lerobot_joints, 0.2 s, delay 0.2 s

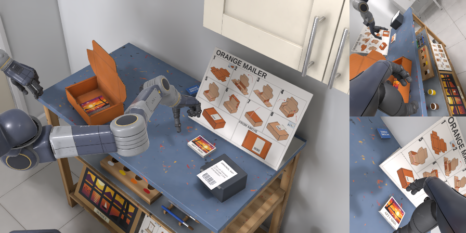R joints 44 99 -107 73 69 -51 33, 649 -317 900, 1 -27 -96, 100 6 0, 88, tips 15 -5 124, 24 98 126, 7 99 125, -10 40 66, -22 39 59. L joints 81 38 -59 128 79 -101 -47, 349 210 917, 24 0 -97, -30 95 -8, 40, tips 15 -20 124, 23 -74 125, 6 -75 125, -10 -40 66, -21 -39 60. Torso joints 506. Base. Camera -276 -1103 2039, 54 50 -68, 68 -74 0
{"right_j1.pos": 44.1, "right_j2.pos": 98.7, "right_j3.pos": -106.5, "right_j4.pos": 73.4, "right_j5.pos": 69.3, "right_j6.pos": -50.9, "right_j7.pos": 33.2, "right_grip.pos": 92, "right_thumb_x.pos": 14.8, "right_thumb_y.pos": -4.8, "right_thumb_z.pos": 124.4, "right_index_x.pos": 23.9, "right_index_y.pos": 98.0, "right_index_z.pos": 125.6, "right_middle_x.pos": 6.5, "right_middle_y.pos": 98.6, "right_middle_z.pos": 125.4, "right_ring_x.pos": -9.8, "right_ring_y.pos": 40.2, "right_ring_z.pos": 66.0, "right_little_x.pos": -21.6, "right_little_y.pos": 39.3, "right_little_z.pos": 59.2, "left_j1.pos": 80.9, "left_j2.pos": 38.1, "left_j3.pos": -59.4, "left_j4.pos": 128.1, "left_j5.pos": 79.1, "left_j6.pos": -100.6, "left_j7.pos": -47.4, "left_grip.pos": 41, "left_thumb_x.pos": 15.1, "left_thumb_y.pos": -19.6, "left_thumb_z.pos": 123.8, "left_index_x.pos": 23.3, "left_index_y.pos": -74.0, "left_index_z.pos": 125.0, "left_middle_x.pos": 6.1, "left_middle_y.pos": -74.5, "left_middle_z.pos": 124.8, "left_ring_x.pos": -9.9, "left_ring_y.pos": -39.9, "left_ring_z.pos": 66.2, "left_little_x.pos": -21.4, "left_little_y.pos": -38.9, "left_little_z.pos": 59.6, "t1.pos": 506.3, "forward.pos": 0.0, "left.pos": 0.0, "turn_left.pos": 0.0}

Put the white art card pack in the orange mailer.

{"right_j1.pos": 39.5, "right_j2.pos": 92.4, "right_j3.pos": -109.6, "right_j4.pos": 61.2, "right_j5.pos": 65.2, "right_j6.pos": -50.5, "right_j7.pos": 38.8, "right_grip.pos": 92, "right_thumb_x.pos": 14.9, "right_thumb_y.pos": -4.7, "right_thumb_z.pos": 124.3, "right_index_x.pos": 23.9, "right_index_y.pos": 97.8, "right_index_z.pos": 125.6, "right_middle_x.pos": 6.5, "right_middle_y.pos": 98.7, "right_middle_z.pos": 125.4, "right_ring_x.pos": -9.8, "right_ring_y.pos": 40.3, "right_ring_z.pos": 65.4, "right_little_x.pos": -21.4, "right_little_y.pos": 39.3, "right_little_z.pos": 59.2, "left_j1.pos": 81.0, "left_j2.pos": 38.1, "left_j3.pos": -59.4, "left_j4.pos": 128.2, "left_j5.pos": 79.1, "left_j6.pos": -100.7, "left_j7.pos": -47.3, "left_grip.pos": 41, "left_thumb_x.pos": 15.1, "left_thumb_y.pos": -19.3, "left_thumb_z.pos": 123.8, "left_index_x.pos": 23.9, "left_index_y.pos": -73.3, "left_index_z.pos": 125.6, "left_middle_x.pos": 6.1, "left_middle_y.pos": -74.6, "left_middle_z.pos": 124.7, "left_ring_x.pos": -10.0, "left_ring_y.pos": -40.0, "left_ring_z.pos": 66.6, "left_little_x.pos": -21.2, "left_little_y.pos": -39.0, "left_little_z.pos": 59.9, "t1.pos": 506.3, "forward.pos": -0.2, "left.pos": 0.2, "turn_left.pos": 0.0}
